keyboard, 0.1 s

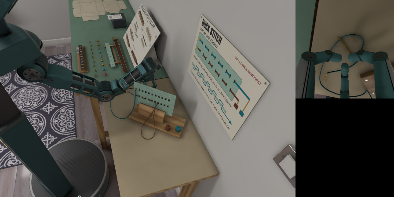R 24 857 863, 0 100 0, 15 0 -99, 16, tips 0 -16 137, 14 8 137, -14 8 136. Base. Camera 889, 3 74 67, 100 -4 0

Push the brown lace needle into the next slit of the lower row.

> d3 f6 w2 q1
